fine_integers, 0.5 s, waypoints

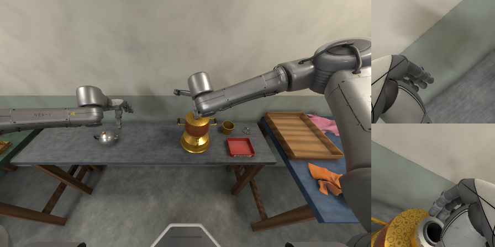R 638 -57 251, -1 2 -100, 96 -27 -1, 62, tips 12 12 134, 25 90 135, 7 90 136, -11 91 131. L 636 320 203, 0 0 -100, -100 10 0, 104, tips 9 10 133, 25 -112 134, 7 -113 136, -11 -113 131. Base. Head 0 46. Camera 136 2 684, 69 0 -72, 0 -100 0
63828,-5749,25114,-24888,-18884,-109,6208,1217,1157,13417,2460,8955,13545,664,9015,13564,-1117,9061,13141,63625,32003,20324,21061,-23277,35,10370,876,995,13307,2461,-11232,13438,675,-11287,13564,-1104,-11327,13119,0,0,0,2,7998

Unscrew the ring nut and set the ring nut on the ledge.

64145,-5813,25157,-31179,-3803,108,6249,1185,1077,13419,2547,9000,13548,664,9057,13561,-1114,9015,13139,63648,31919,20323,21171,-23223,-38,10370,885,1012,13332,2453,-11277,13557,671,-11304,13562,-1098,-11263,13115,2,-16,-10,5,7996
